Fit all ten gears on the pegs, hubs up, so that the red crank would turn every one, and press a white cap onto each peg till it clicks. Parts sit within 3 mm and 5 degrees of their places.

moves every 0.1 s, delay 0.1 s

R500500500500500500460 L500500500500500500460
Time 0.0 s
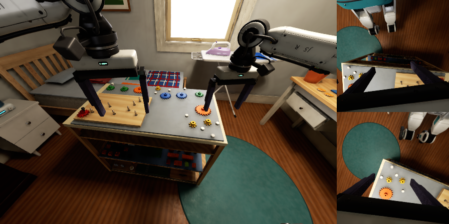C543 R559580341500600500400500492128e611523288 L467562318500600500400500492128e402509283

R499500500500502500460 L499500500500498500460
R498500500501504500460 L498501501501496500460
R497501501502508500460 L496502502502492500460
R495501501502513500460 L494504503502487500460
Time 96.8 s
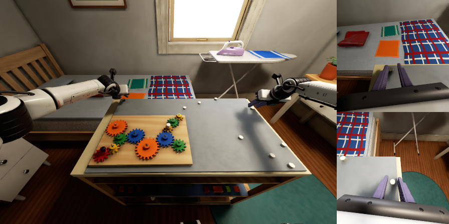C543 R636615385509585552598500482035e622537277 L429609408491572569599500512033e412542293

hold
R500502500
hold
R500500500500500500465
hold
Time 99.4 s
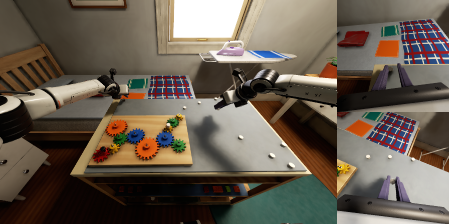C543 R568601368486585551596499528019e623529275 L429609409491572569599500512033e412542293

R448498485500489501500e485493516
R448498486500489500500
R447499486500490500500
R447500485500490500500
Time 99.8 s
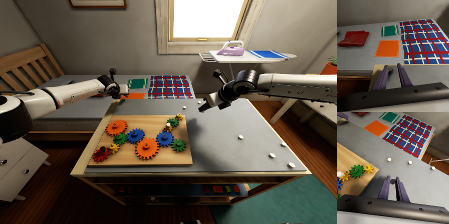C543 R547600362478585549591500541019e616526283 L429609409491572569599500512033e412542293

R448500485500490501500
R450501486500490501500e475497519
R453501487500490500500e473494518
R461501489500492500500
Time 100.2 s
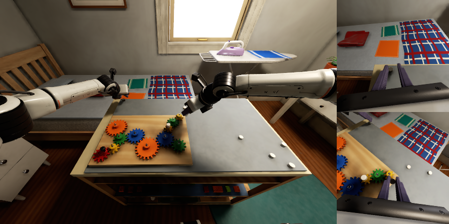C543 R521600356471585544583500556019e606525292 L429609409491572569599500513033e412542293

R471502492500494501500
R482502495500496501500
R491502497
R496501499
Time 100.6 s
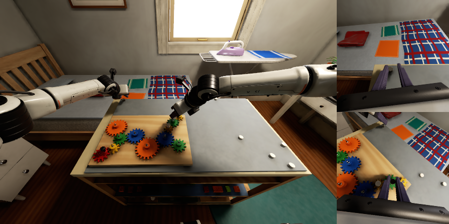C543 R508601352466585541577500564019e598525297 L429609408491572569599500512033e412542293

hold
hold
hold
R500502501
R500504502
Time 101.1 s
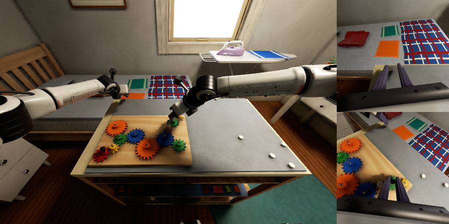C543 R507601352466585541577500564019e597525298 L429609409491572569599500512033e412542293

R500506502
R500508500
R500509500
R500509500
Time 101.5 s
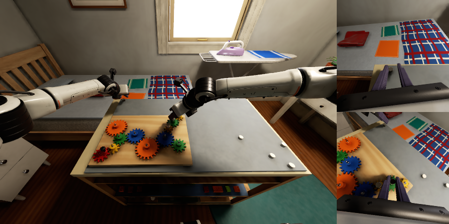C543 R507604353466585541577500564019e597526298 L429609409491572569599500512033e412542293

R501509500
R501511500
R501505500
R501499500
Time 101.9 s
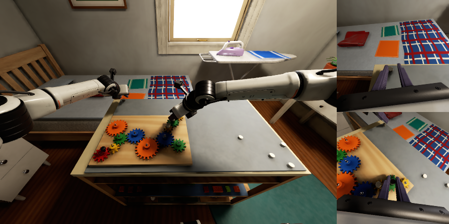C543 R506605353465584542577500564019e597528299 L429609409491572569599500512033e412542293

R501498500
hold
hold
hold
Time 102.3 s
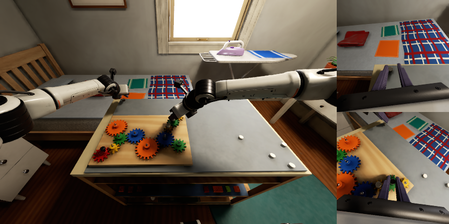C543 R507605352466585541577500564019e597527298 L429609408491572569599500512033e412542293

R500498500499500500511
hold
R500498500500500500500
hold
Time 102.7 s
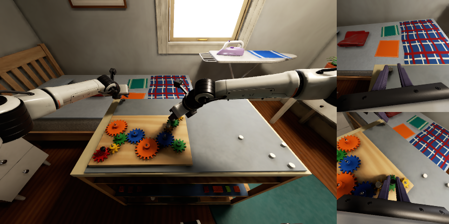C543 R507605352466585540577500564019e597527298 L429609408491572569599500512033e412542293

hold
hold
R501500500
R502493501
R503487503500501500500
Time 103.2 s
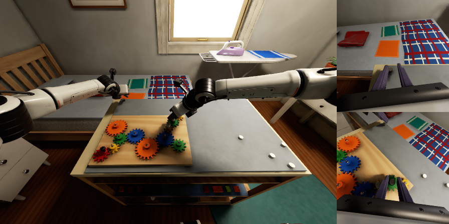C543 R507604353466585541577500564030e597527298 L429609409491572569599500512033e412542293

R508487509500502500500
R515490516499504499500e503492497
R524494525499506499500
R529498531499507499505
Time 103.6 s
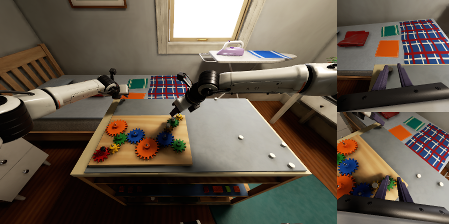C543 R511599357468585541579500561030e598524297 L429609409491572569599500512033e412542293

R534503535499508499500
R537505538499509499500
R537507539499509499500
R537508539499509499500
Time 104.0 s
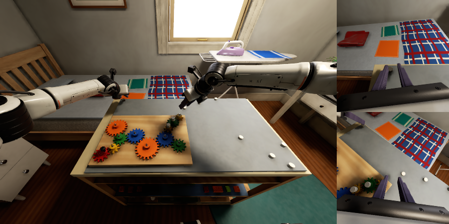C543 R525599371474586543586500551035e600526296 L429609409491572569599500512033e412542293

R537510538499509499500
R536510538499509499500
R534511536499508499500
R531511532500508499500
